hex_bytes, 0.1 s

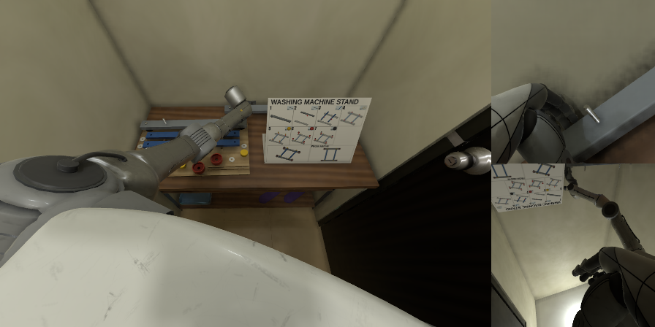R 280 527 -152, 49 -82 28, -60 -9 80, 104, tips 9 -10 133, 25 112 135, 7 113 135, -11 113 131. L -34 682 797, -1 99 16, 1 16 -99, 59, tips 13 -13 134, 25 -88 135, 7 -88 135, -11 -90 132. Base. Camera 719, 0 85 53, 100 0 0

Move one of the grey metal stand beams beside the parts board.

80080080080080080000080080080080080080080080080080080080080781480A7BB7FB8046F3800800800800800800800800800800800800800800800
